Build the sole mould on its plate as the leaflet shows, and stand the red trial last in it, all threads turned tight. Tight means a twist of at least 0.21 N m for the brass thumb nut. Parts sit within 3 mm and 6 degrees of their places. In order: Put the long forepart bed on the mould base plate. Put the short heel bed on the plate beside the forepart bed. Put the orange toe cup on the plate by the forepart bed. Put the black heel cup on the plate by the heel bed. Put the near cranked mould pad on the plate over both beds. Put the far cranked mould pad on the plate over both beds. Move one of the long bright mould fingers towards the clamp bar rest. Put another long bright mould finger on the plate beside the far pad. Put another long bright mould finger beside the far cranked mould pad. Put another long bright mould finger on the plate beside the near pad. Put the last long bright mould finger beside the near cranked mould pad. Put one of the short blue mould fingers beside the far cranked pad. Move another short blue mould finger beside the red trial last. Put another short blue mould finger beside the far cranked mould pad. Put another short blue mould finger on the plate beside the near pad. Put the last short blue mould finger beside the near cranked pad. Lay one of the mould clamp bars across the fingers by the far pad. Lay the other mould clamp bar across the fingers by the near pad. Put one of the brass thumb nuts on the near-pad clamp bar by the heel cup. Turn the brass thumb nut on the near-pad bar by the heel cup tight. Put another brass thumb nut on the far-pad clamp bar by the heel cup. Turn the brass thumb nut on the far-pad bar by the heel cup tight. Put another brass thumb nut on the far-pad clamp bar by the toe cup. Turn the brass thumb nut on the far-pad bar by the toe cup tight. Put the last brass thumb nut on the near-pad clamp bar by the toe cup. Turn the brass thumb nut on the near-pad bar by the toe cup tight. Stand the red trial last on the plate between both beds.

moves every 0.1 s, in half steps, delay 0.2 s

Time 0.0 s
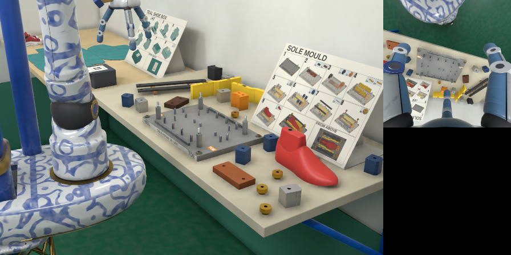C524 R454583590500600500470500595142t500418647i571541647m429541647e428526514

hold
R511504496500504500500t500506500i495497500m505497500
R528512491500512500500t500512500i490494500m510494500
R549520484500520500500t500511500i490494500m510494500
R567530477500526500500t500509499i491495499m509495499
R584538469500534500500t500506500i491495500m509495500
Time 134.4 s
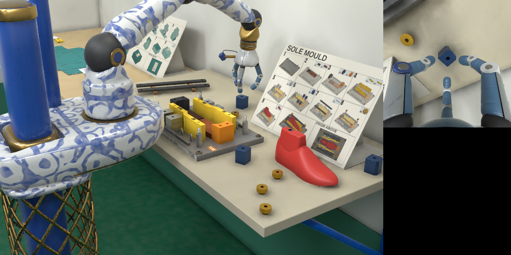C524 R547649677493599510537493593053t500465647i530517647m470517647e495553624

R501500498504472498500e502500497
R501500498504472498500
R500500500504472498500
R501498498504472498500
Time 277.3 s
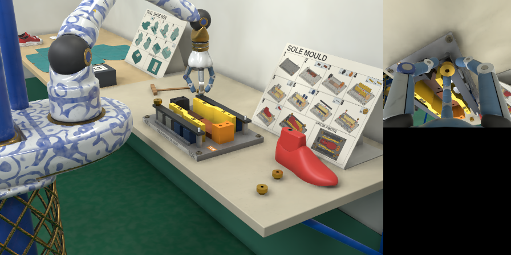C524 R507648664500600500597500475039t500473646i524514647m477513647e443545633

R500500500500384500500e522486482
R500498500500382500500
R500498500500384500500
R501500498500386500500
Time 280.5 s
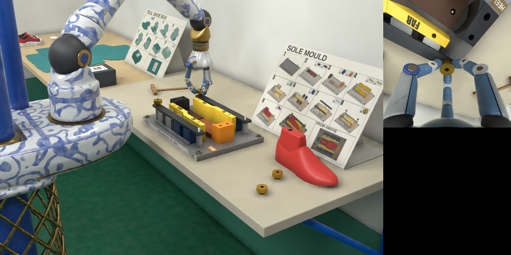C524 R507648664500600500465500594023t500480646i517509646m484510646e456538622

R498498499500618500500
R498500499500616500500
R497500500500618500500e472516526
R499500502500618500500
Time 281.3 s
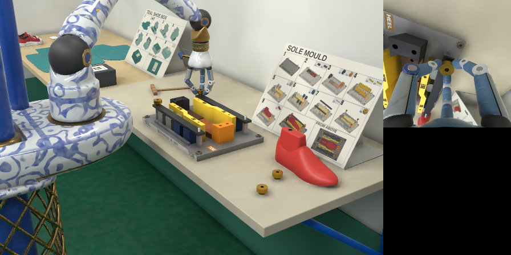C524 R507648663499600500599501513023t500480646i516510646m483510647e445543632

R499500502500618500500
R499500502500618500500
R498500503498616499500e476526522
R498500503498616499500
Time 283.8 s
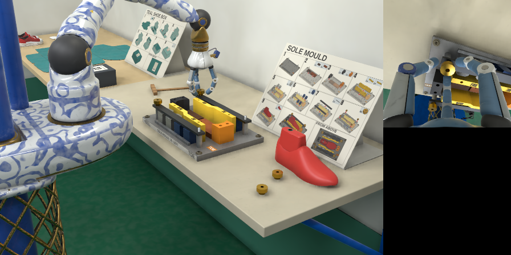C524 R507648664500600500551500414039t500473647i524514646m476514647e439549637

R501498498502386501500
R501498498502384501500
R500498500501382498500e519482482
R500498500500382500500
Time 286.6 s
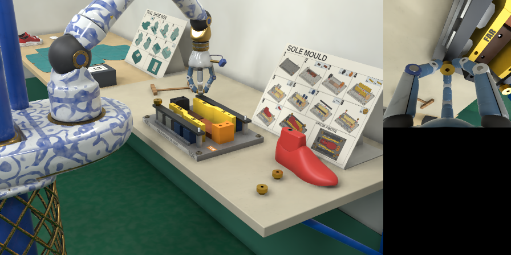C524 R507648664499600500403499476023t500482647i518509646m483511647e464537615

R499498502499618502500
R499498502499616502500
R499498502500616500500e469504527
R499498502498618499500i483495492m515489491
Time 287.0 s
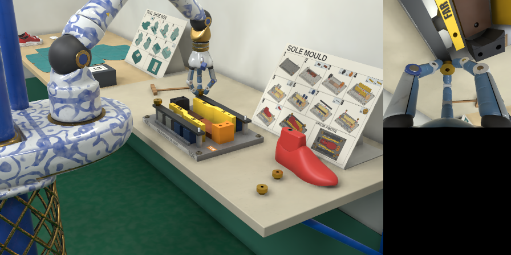C524 R507648663499600500421499561023t500482647i518509646m483510647e459537619

R499498502499618502500
R499498502500618500500
R500498503500618500500
R500498503500618500500e472514526
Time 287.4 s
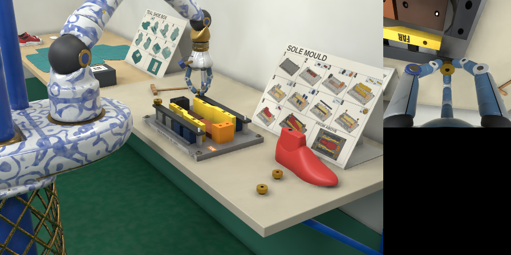C524 R507648663499600500498500600023t500482647i518509646m483510647e453539625

R500498503500618500500
R500498503500618500500
R502500501500616500500
R502500501500618500500
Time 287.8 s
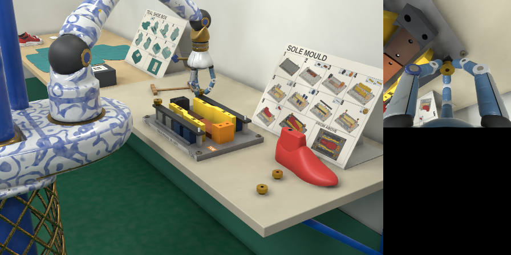C524 R507648664499600500577501564023t500482647i517510646m482509647e447542630

R502498501500616500500e474522523
R502498501500614500500
R500498500500618500500
R500500500500618500500
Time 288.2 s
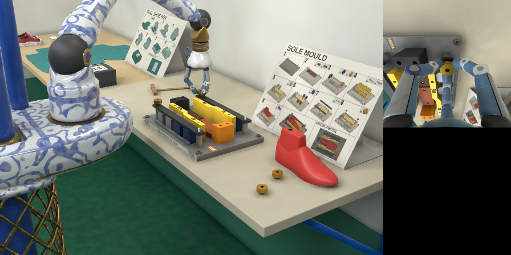C524 R507648664499600500598501479023t500482647i517510646m482510647e442546634

R500500500498616499500e480526523
R500498500497616500500
R498500499500618500500
R498500499500618500500e479526517
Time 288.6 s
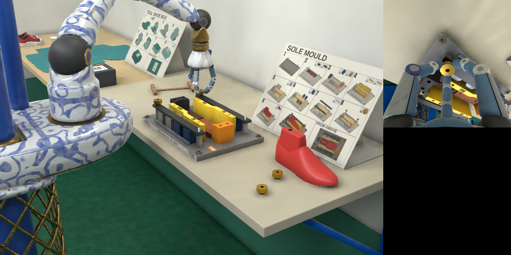C524 R507648664500600499545500411023t500482647i517511646m482510647e438551639

R498498499500618500500
R498500499500590500500t500507497i491496496m509494496
R497500500500540500500t500499500i499500500m500499500
R497498500499510502500i500501500m499500500
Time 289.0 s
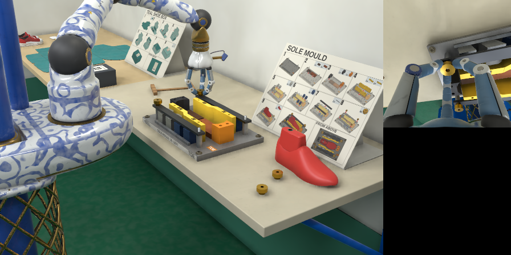C524 R507648664500600500460500408023t500482647i517510646m482510647e435556641

Rt500499500i500501500m498500500
R498500499t500498500i500501500m498501500
Rt500497500i501502500m497501500
Rt500492499i505504499m495503500
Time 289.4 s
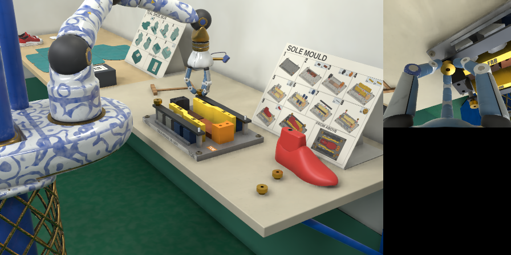C524 R507648664499600500451499413027t500480647i520511647m481511647e435556642

Ri506505499
R500500500i504503500
Rt500499500i501500500
R500500500500474500500
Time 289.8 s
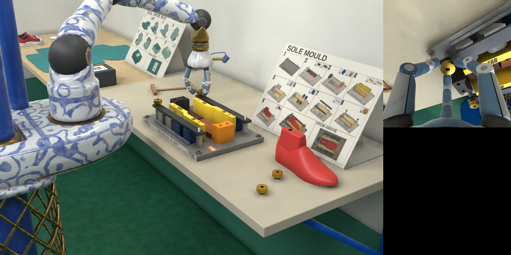C524 R507648664499600500451499413039t500473646i524515646m477513647e435556642

R500500500501426498500e505488494
R501498498501394498500i499499500
R500498500500384500500
R500498500500384500500
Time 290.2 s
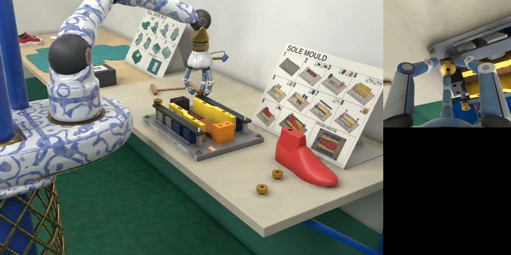C524 R507648664500600500487500401040t500472646i525514646m476514647e436553640

R500498500501384498500e514478485
R501498498501382498500
R500500500500382500500
R500500500500384500500
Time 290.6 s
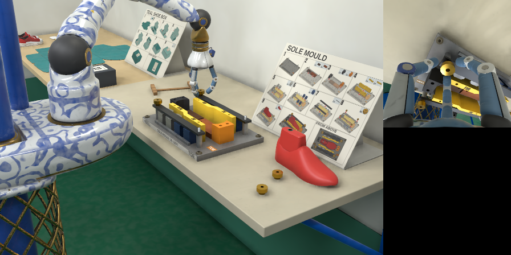C524 R507648664500600500569500428040t500472646i524514646m476514647e440548636

R500498500502384501500e522480482
R500498500502382501500
R501500498500384500500
R501498498500384500500
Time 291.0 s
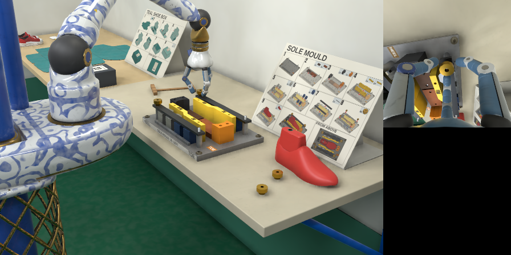C524 R507648664499600500600500509040t500472646i524514646m476514647e445543632

R500498500500382500500e522486479
R500498500500384500500
R498500499500384500500
R500498500502384501500
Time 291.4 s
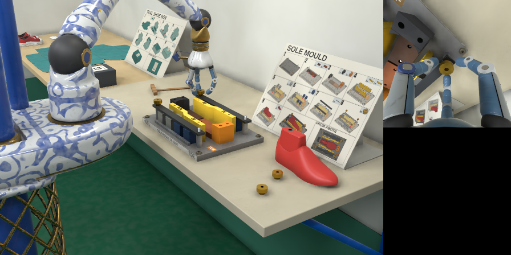C524 R507648664500600500555500583040t500472646i524514646m476514647e450540627

R500500500502384501500e523492480
R500500500500384500500
R500498500500384500500
R501498498500386500500
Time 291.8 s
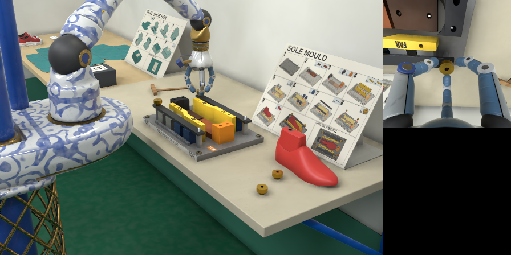C524 R507648664499600500469500595040t500472646i524514646m476514647e456538622

R501500498501384498500
R500500500502384501500
R500498500502384501500e523498480
R500498500500382500500t500505500i496498500m506497499
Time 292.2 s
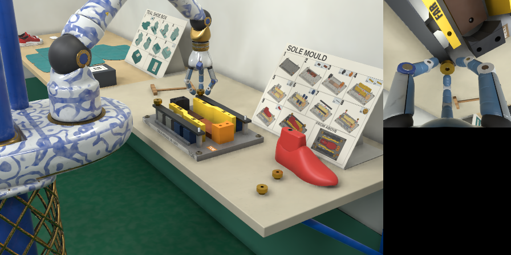C524 R507648664499600500407500536040t500472646i524514646m476514647e462537617

R498500499501384498500t500511500i491495500m510494499
R500500497500410500500t500512500i490494500m511494500
R500498500500460500500t500503500i497498500m502499500
Rt500502498i497498498m505498497
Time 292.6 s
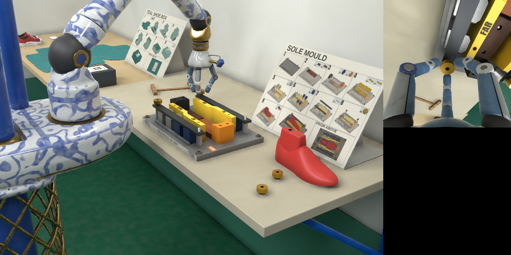C524 R507648664500600499413499451027t500479647i519511647m481511647e467537613

Rt500507495i491494494m511494493
Rm511495494
R500498500500526500500t500510496i489494495m512494495
R500498500500574500500t500509497
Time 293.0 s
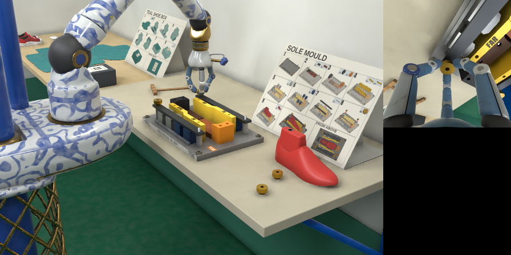C524 R507648664500600499418499443024t500480646i518510646m483509646e467537612

R501498498500606500500m511494495e474498520
R498498499500616500500t500510496i487493494m512493494
R498498499500618500500t500512495i485492493m514492493
R498500499500618500500t500513494i484492492m515492492
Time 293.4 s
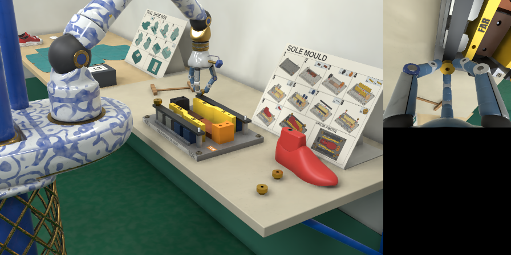C524 R507648664499600500400499498024t500480646i518510646m484509646e462537616

R498500499499616502500e472506526
R500498500499616502500
R499498502499616502500m516492492
R497498500500618500500
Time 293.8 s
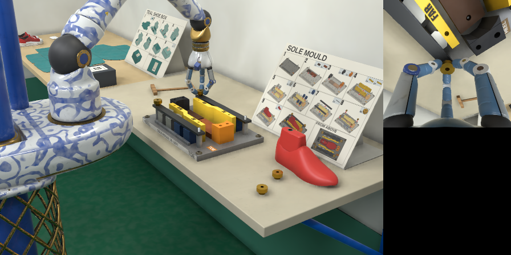C524 R507648664499600500437499577023t500481646i517510646m483509646e457538621

R497498500498616499500
R499498502499618502500e471514528
R499498502499616502500
R499500502500616500500
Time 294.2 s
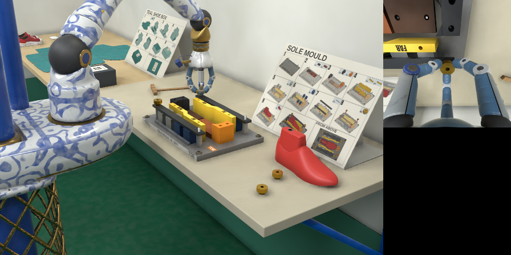C524 R507648663499600500521500598023t500480646i517510646m483509646e451540626

R499500502500616500500
R498498503500618500500
R499500504498618499500
R500500503500616500500e473522525
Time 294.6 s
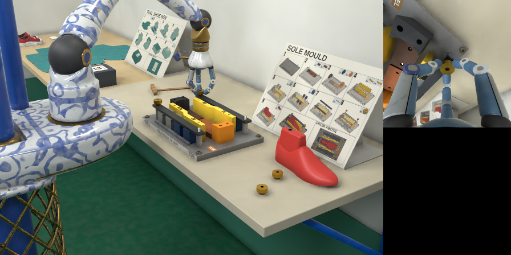C524 R507648663499600500589501545023t500480646i517510646m483509646e446543631

R500500503500614500500i486491492m517493491
R500500503499616502500
R500500503500618500500
R500500503500618500500e477524520
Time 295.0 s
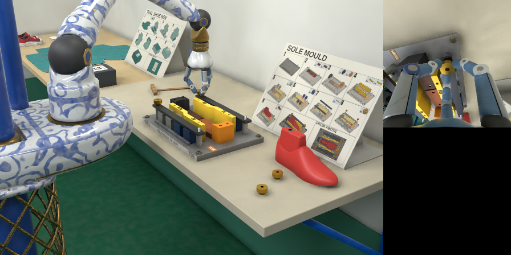C524 R507648663500600500591500459023t500481646i517510646m483509646e441547636

R500500503500616500500
R502500501498616499500
R500500500498616499500
R500500500500616500500e485528516
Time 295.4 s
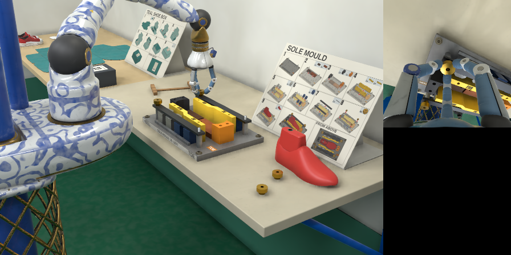C524 R507648664500600500524500403023t500481646i518510646m484510646e436552640

R500500500500590500500t500506497i491495496m508495496
R500500500500542500500t500500501i499500500m499500500
R501498498500510500500t500499500i500501500
Rt500498500i500501500m498501500
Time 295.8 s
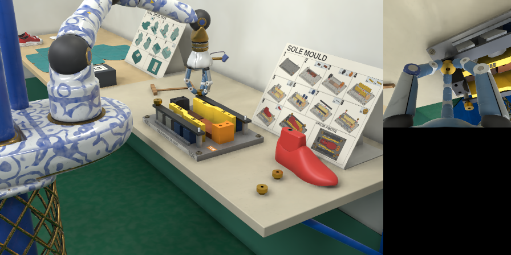C524 R507648664500600500453500412024t500481646i519510646m484510646e434556642

Rt500498499i501501500m498501500
Rt500498500i502502500m497501500
Rt500495500i504503500m495502500
Rt500495500
Rt500496500i502501500
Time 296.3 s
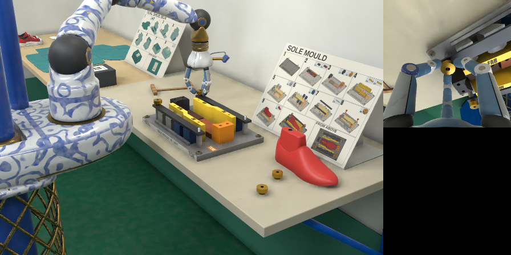C524 R507648664500600500451500413030t500478646i521512647m481512646e434556642

R500500500m498501500
R500500500500474500500
R500500500500426500500t500499500
R500500500500394500500e514480488
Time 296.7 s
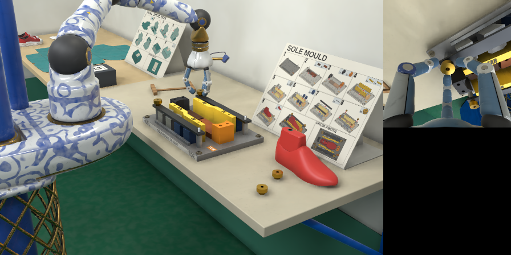C524 R507648664500600500454500411038t500473646i523514647m477514646e434556642

R498498499500386500500
R500498500500382500500
R501498498500384500500e517480485
R500500500502382501500
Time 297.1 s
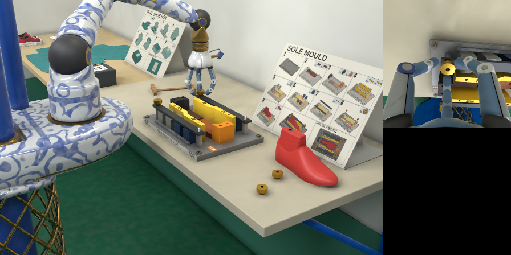C524 R507648664500600499530500405039t500472646i524514647m476514646e438550638

R500500500502384501500
R501498498500382500500
R500498500500384500500e518482483
R500498500500384500500
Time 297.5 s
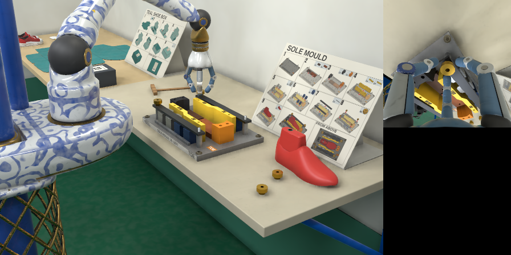C524 R507648664500600500594500465039t500472646i524514647m476514646e442546634

R500500500502384501500
R500498500502384501500
R500498500500384500500e520486480
R500498500500382500500
